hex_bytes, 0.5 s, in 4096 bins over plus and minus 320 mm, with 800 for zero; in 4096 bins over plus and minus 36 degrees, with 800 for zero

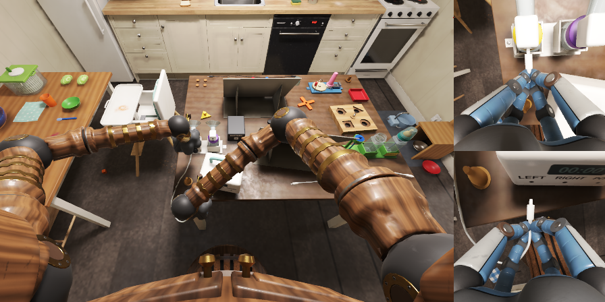R -116 893 285, 7 94 35, 57 25 -79, 0, tips 0 -8 180, 13 2 177, 2 11 180, -10 2 181. L -176 820 540, 0 95 30, 74 -20 64, 0, tips 0 11 182, 8 0 183, -1 -9 183, -9 1 183. Base. Head 0 57. Camera 939, 0 84 54, 100 0 0

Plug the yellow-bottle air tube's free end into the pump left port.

800800800800800800FFF80080080080080080080080080080080080081481080A800800800FFF800800800800800800800800800800800800800800800800800
